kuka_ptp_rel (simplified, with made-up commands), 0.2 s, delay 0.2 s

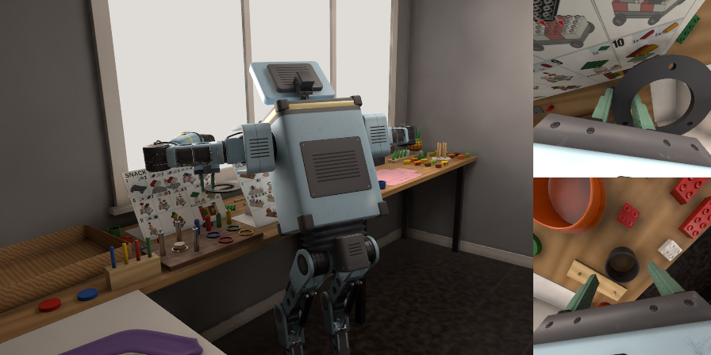R joints 100 72 -88 121 -100 82 -110, 404 -347 77, 0 0 -100, -34 -94 0, 87. L joints 104 77 -79 128 89 -92 45, 377 348 154, 0 0 -100, -11 -99 0, 33. Torso joints 429. Base. Camera -1317 713 584, 91 -35 -22, -36 -93 -4

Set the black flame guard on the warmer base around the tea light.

R: PTP_REL {A1 -1.41, A2 -0.54, A3 -0.58, A4 -0.89, A5 -1.34, A6 -1.48, A7 0.00}
L: PTP_REL {A1 -0.05, A2 0.21, A3 0.04, A4 0.11, A5 -0.01, A6 0.24, A7 -0.11}
L: GRIP(24.2)
